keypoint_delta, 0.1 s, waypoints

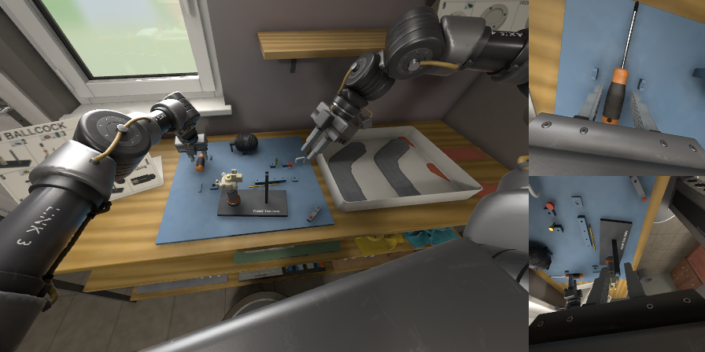R 125 331 371, -46 87 -14, 34 3 -94, 25. L -282 529 555, -3 98 21, 99 0 13, 46. Base. Head -16 50. Camera 1398, 0 76 65, 100 0 0

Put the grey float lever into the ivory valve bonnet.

R501546476529514508541518514 L495463482506497506508504494 B500500500 E503500
